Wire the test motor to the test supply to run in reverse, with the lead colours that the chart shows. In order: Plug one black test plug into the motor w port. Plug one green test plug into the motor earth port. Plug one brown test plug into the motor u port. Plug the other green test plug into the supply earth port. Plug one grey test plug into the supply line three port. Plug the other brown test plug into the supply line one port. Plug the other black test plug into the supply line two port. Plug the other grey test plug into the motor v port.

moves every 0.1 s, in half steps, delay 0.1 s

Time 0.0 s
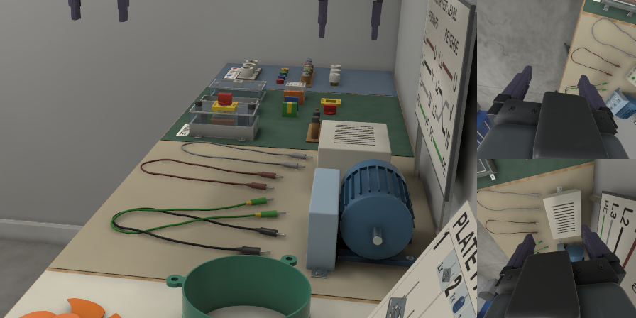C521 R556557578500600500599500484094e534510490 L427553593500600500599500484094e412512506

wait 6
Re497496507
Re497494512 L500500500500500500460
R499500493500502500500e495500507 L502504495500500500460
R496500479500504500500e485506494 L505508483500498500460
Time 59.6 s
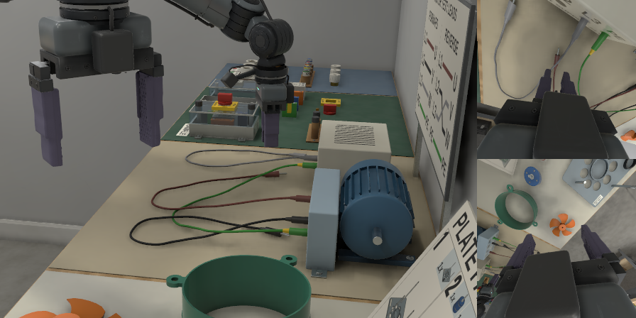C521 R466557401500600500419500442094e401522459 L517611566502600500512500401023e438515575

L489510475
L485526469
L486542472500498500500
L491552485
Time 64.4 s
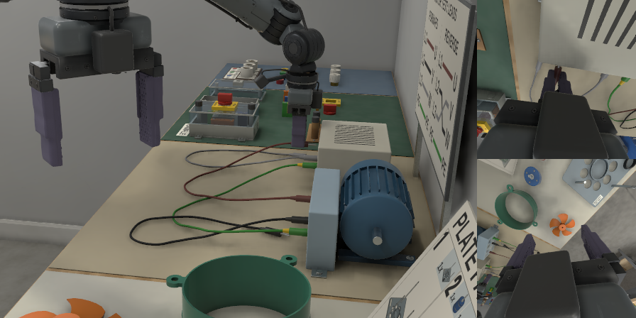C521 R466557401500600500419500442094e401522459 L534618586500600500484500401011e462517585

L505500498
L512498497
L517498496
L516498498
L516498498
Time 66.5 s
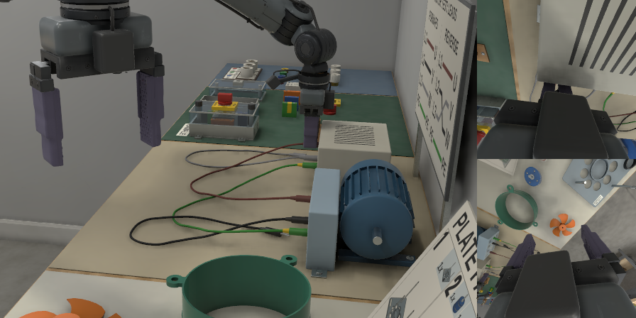C521 R466557401500600500419500442094e401522459 L541618585500600500484500401011e467517584

L493502501500500500512
hold
hold
hold
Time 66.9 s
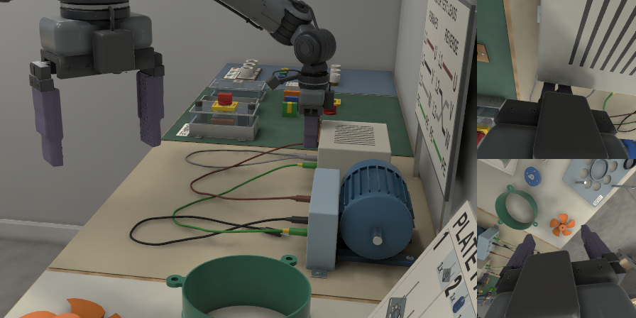C521 R466557401500600500419500442094e401522459 L541618585501600500484500401011e467517584

hold
hold
L501492498
L498482499
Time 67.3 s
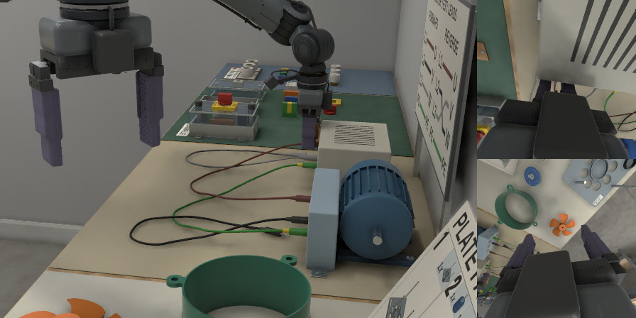C521 R466557401500600500419500442094e401522459 L540618585501600500484500401023e466517584

L495470487
L489462465500504500500
L481468439500506500500
L472486415500508500500
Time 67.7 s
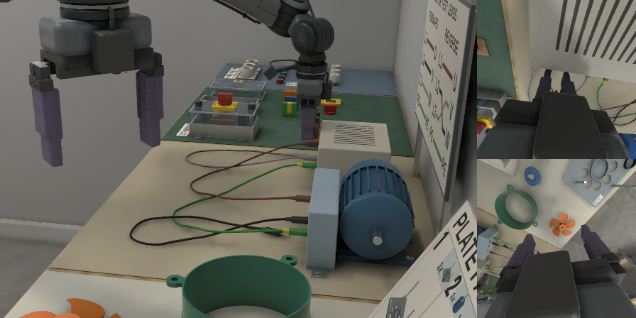C521 R466557401500600500419500442094e401522459 L538611579501600500482500402023e462517582

L467500402500508500500
L468502399500508500500
L470500399500510500500
L469502401500510500500
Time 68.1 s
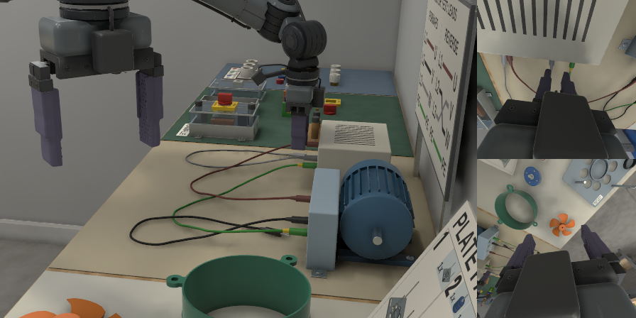C521 R466557401500600500419500442094e401522459 L531610558501600500476500403023e455519578

L467502400500508500500
L468500399498508499500
L467502400498510499500
L469502401498510499500
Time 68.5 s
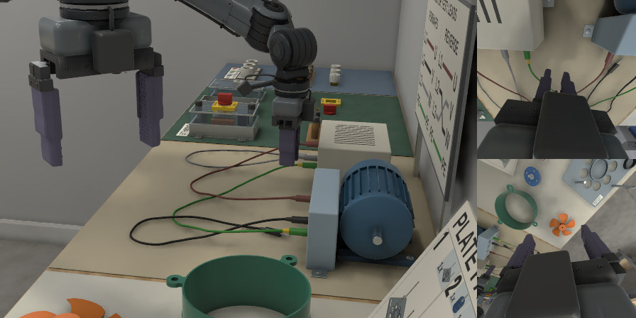C521 R466557401500600500419500442094e401522459 L524611535501600500469500405023e453519576

L469500401500508500500
L467500400500508500500
L469502406499510497500
L473502416499508497500
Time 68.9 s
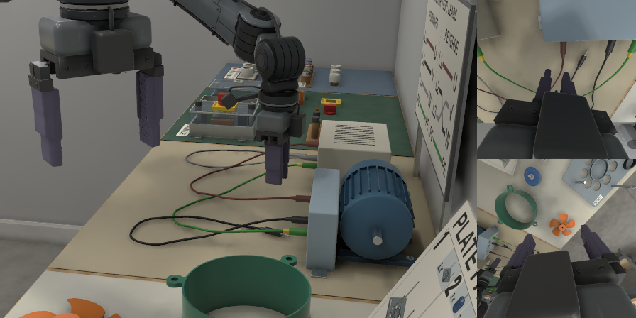C521 R466557401500600500419500442094e401522459 L517611513501600499463500407023e457520572

L479500434500506500500
L486500452
L493500475
L497500492500502500500
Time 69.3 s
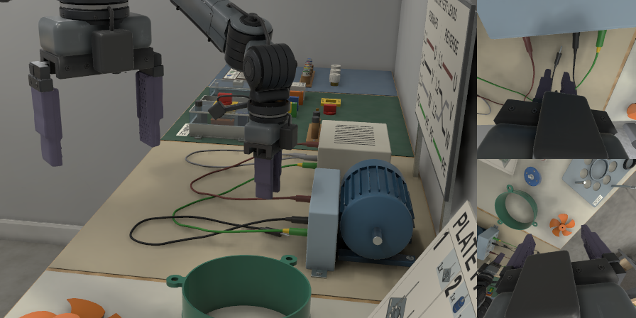C521 R466557401500600500419500442094e401522459 L513611500502600499459500409023e462522568

hold
hold
hold
hold
L502510501500502500500
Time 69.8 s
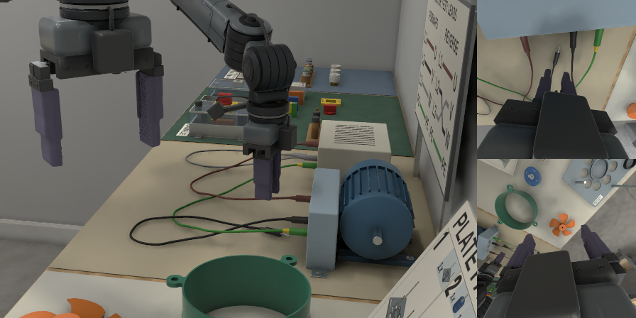C521 R466557401500600500419500442094e401522459 L513611500502600499459500409023e463522567

L504522502500504500500
L508540501500508500500
L509554500500510500500
L506556501500508500500
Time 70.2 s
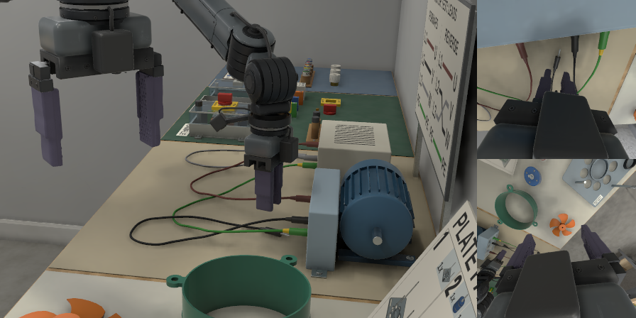C521 R466557401500600500419500442094e401522459 L514618500502600499455500411023e465522566

L504552502497506501500
L502540501
L500526500500502500500
L501514498
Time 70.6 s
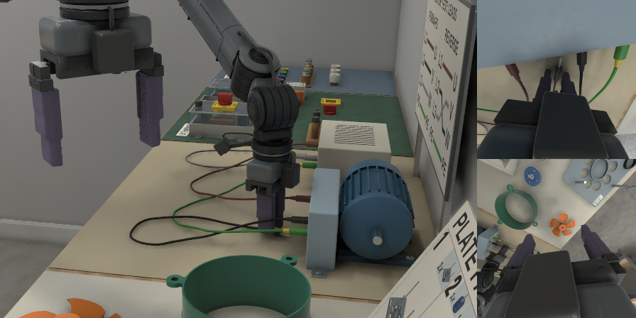C521 R466557401500600500419500442094e401522459 L515628500502600499451499413023e470522562

L500504500
hold
L500500500500500500477
L500500500
hold
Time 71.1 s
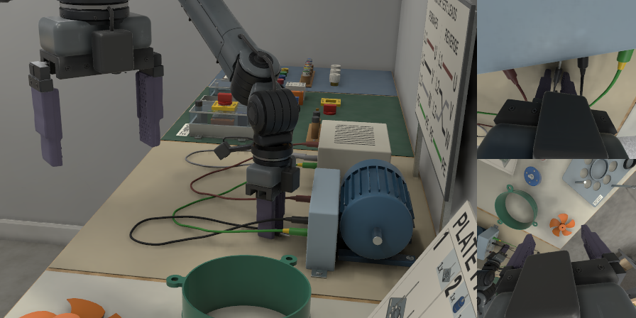C521 R466557401500600500419500442094e401522459 L515629500502600499451500413023e471522561

hold
hold
hold
hold
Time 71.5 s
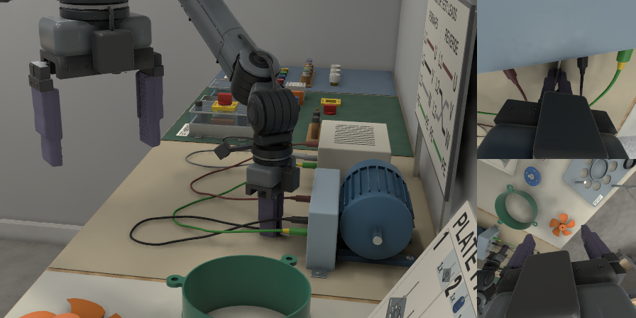C521 R466557401500600500419500442094e401522459 L515629500502600499451500413011e471522561

hold
L498488499
L498472499
L500450500
L502432505500498500500
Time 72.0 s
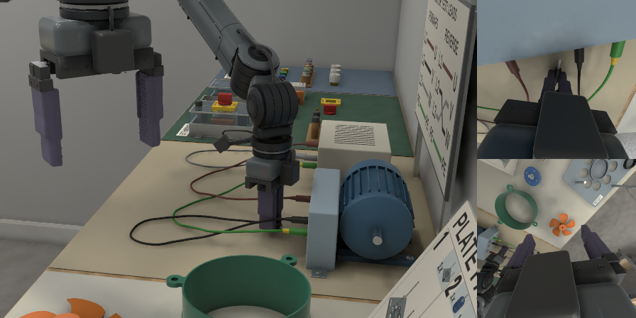C521 R466557401500600500419500442094e401522459 L515626500502600499451500413011e470522562

L507428529500496500500
L513436556502492501500
L517460580502490501500e463492540
L520486594500488500500e467490536
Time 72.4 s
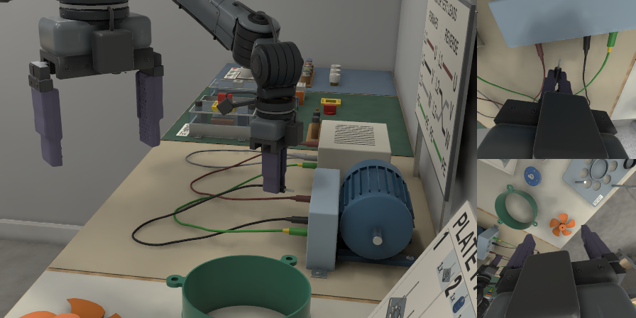C521 R466557401500600500419500442094e401522459 L517610508502600499455500411011e462521570

L522500604500486500500e466490527
L521502601499486502500e470490519
L523500597502486501500e476492514
L524500600502486501500e480494511
